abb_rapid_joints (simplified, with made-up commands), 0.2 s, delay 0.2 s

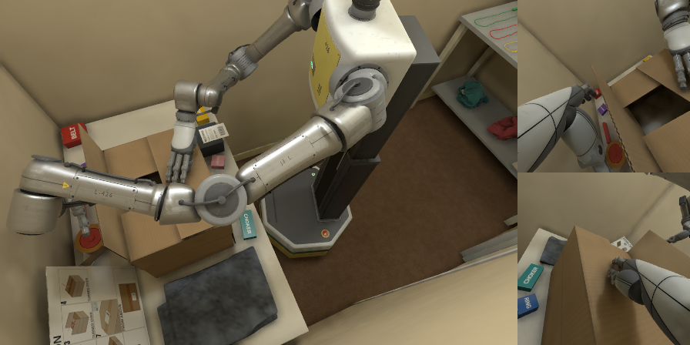R joints 40 12 -48 106 44 -70 -3, 551 138 1021, 4 15 -99, 27 95 15, 39, tips 31 105 100, 29 155 105, 4 165 110, -19 156 105. L joints 70 47 -40 51 98 -81 -55, 795 333 1159, 0 0 -100, -37 93 0, 104, tips 6 39 114, 25 -143 111, 6 -142 112, -11 -143 108. Torso joints 876. Base. Camera 383 680 1886, -6 -49 -87, -100 9 2
T_ROB_R: MoveAbsJ [40.0,12.2,-47.7,105.8,44.5,-70.1,-2.7], v10, fine, tool0;
T_ROB_R: g_MoveTo 39.1;
T_ROB_R: Set_thumb [30.6,105.0,100.4];
T_ROB_R: Set_index [28.9,155.0,104.6];
T_ROB_R: Set_middle [4.5,165.5,109.8];
T_ROB_R: Set_ring [-18.6,156.2,105.4];
T_ROB_L: MoveAbsJ [69.6,46.6,-40.2,51.3,97.9,-81.5,-54.7], v10, fine, tool0;
T_ROB_L: g_MoveTo 103.7;
T_ROB_L: Set_thumb [5.7,39.4,114.5];
T_ROB_L: Set_index [24.7,-142.5,111.4];
T_ROB_L: Set_middle [6.0,-142.3,111.9];
T_ROB_L: Set_ring [-11.4,-143.1,108.1];
Set_torso [875.6];
Set_base [0.0,0.0,0.0];

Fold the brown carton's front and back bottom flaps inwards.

T_ROB_R: MoveAbsJ [40.0,12.1,-47.7,105.4,44.4,-70.4,-2.5], v10, fine, tool0;
T_ROB_R: g_MoveTo 40.2;
T_ROB_R: Set_thumb [29.7,102.4,104.1];
T_ROB_R: Set_index [28.8,155.0,104.6];
T_ROB_R: Set_middle [3.3,161.9,114.4];
T_ROB_R: Set_ring [-18.7,156.4,105.2];
T_ROB_L: MoveAbsJ [62.0,54.1,-40.9,72.4,99.2,-76.1,-43.8], v500, fine, tool0;
T_ROB_L: Set_thumb [5.7,39.8,114.1];
T_ROB_L: Set_index [24.7,-142.4,111.5];
T_ROB_L: Set_middle [6.0,-141.6,112.6];
T_ROB_L: Set_ring [-11.3,-142.7,108.6];
Set_base [0.1,0.0,0.0];
